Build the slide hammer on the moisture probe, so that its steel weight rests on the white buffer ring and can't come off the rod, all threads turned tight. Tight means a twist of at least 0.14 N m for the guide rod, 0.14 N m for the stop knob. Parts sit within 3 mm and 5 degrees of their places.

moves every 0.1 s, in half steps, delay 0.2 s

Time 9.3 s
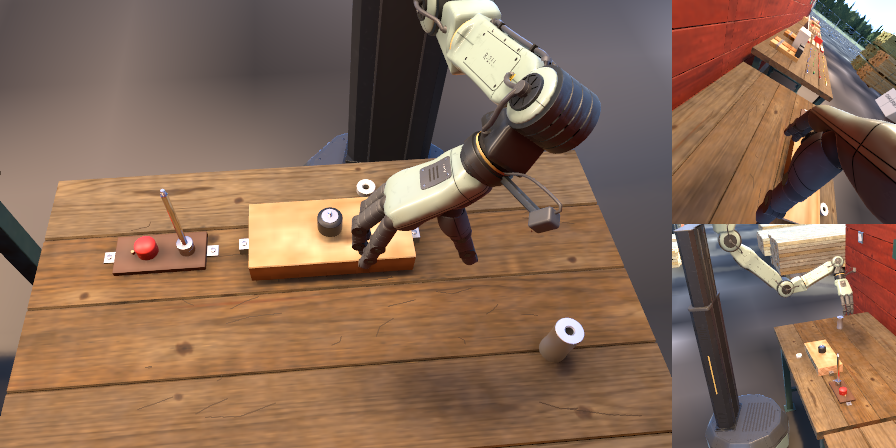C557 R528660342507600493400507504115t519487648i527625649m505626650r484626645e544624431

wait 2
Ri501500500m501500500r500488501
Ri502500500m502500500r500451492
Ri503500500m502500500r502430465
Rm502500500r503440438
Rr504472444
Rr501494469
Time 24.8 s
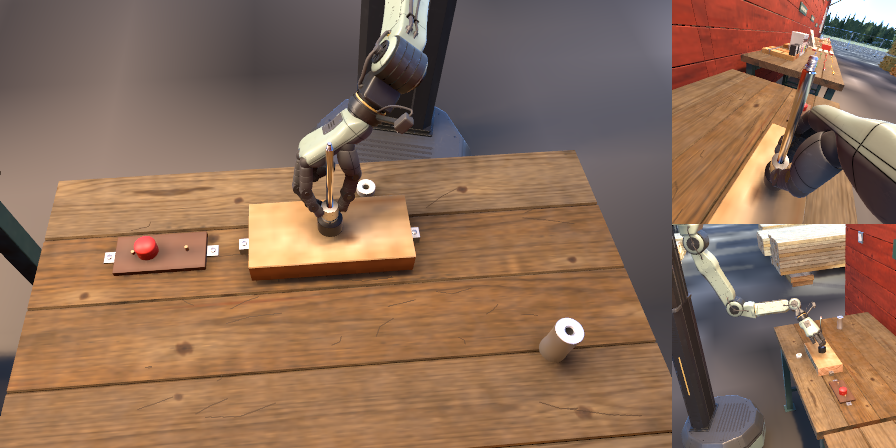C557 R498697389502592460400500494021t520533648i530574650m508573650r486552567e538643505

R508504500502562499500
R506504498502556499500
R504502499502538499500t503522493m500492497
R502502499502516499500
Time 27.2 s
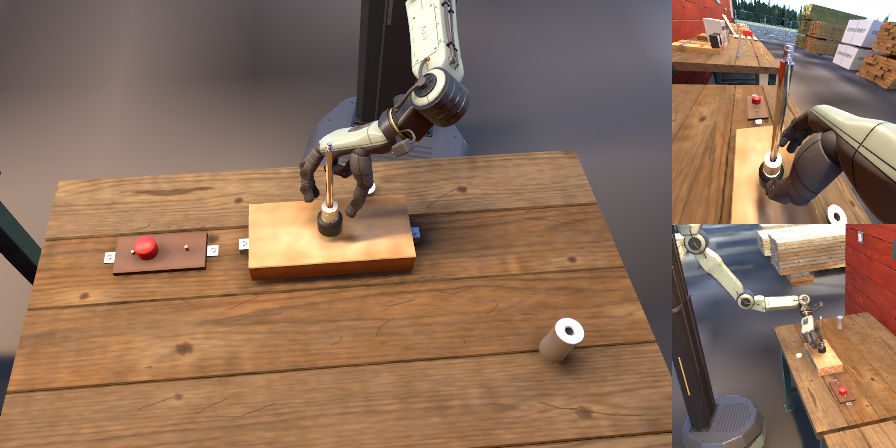C557 R499698394479589459411500545060t519516649i531594650m509595650r486548578e542635489

R446502517
R479502483500498500500
R507500471500498500500
R520500474500498500500
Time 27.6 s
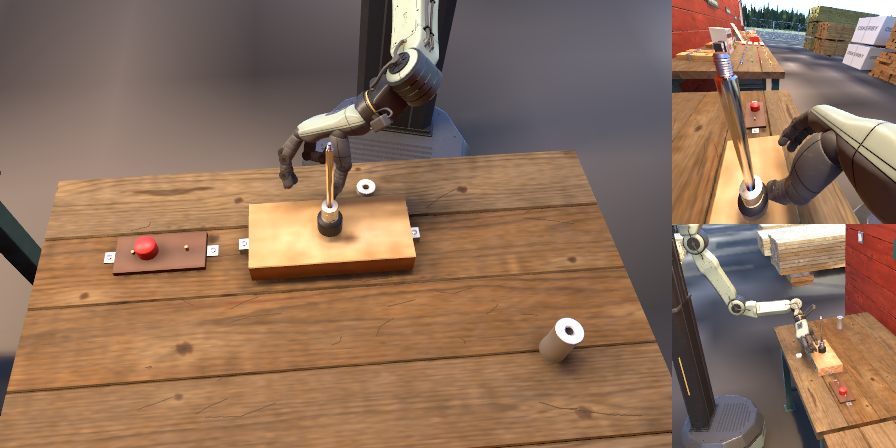C557 R490697399480587455409500541060t519517648i531595650m509596650r486548579e539642502

R520500474500496500500t505494501
R514502469t507491502
R503504466498498501500t510490502
R494500464t513494501
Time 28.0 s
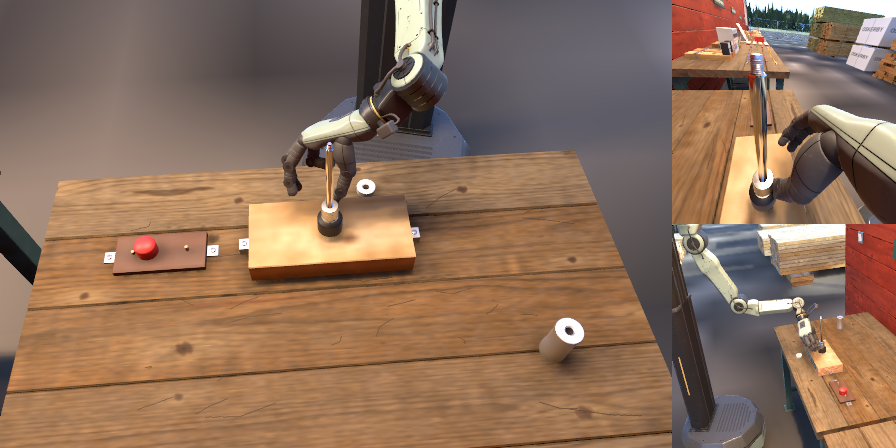C557 R493697396481587455408500538056t512521648i531595650m509596650r486548579e540640498

R499498465500500500500t513500501
R513498472500498500500t509505500
R528500513t500505500
R530498558500498500500t495504500
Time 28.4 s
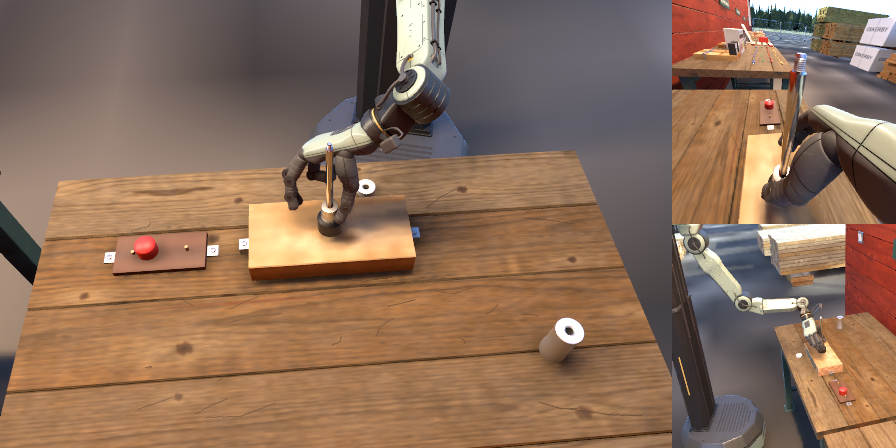C557 R493698388482587454407500536065t524512649i531595650m509596650r486548579e539637492

R491500567500496500500
R441500551
R446500515498498501500
R480502480500498500500
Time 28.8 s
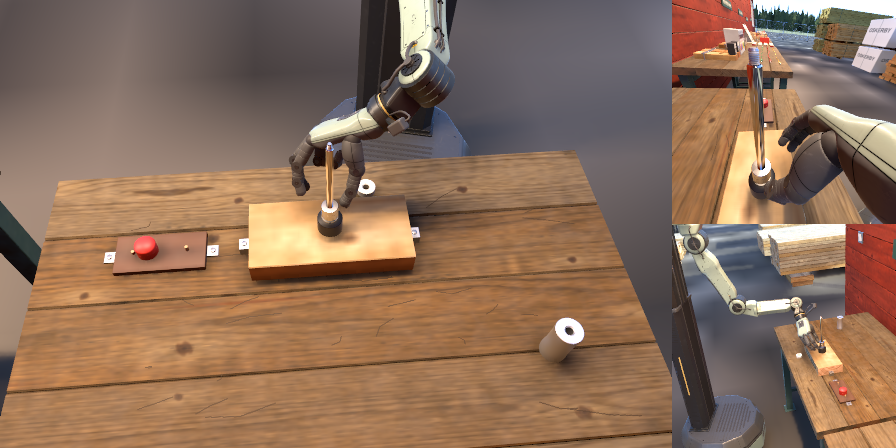C557 R494697398483587454406499534061t521516649i531595650m509596650r486548579e541642502

R509502471500498500500
R522498475500496500500t502499500
R522500475t506495500
R515500471498498501500t507490501
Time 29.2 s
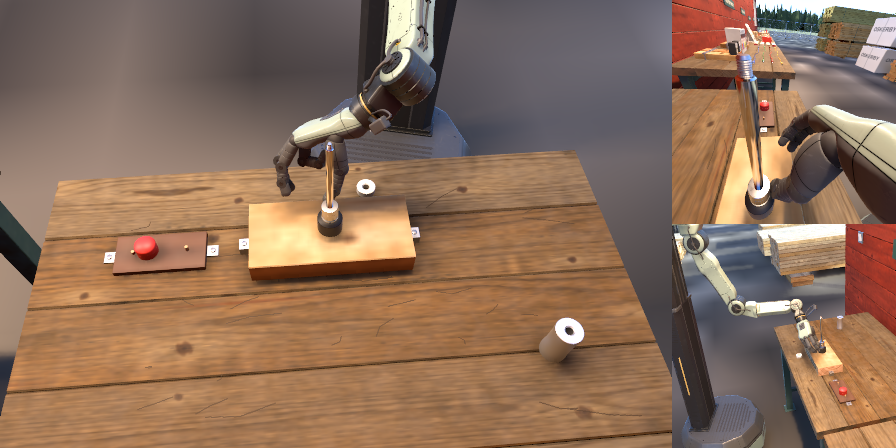C557 R490698397484587453405500533053t514523648i531595650m509596650r486548579e538642502

R505502465498498501500t510490501
R496500464498498501500t512494501
R503498464t513500501
R516498473500500500500t509505501
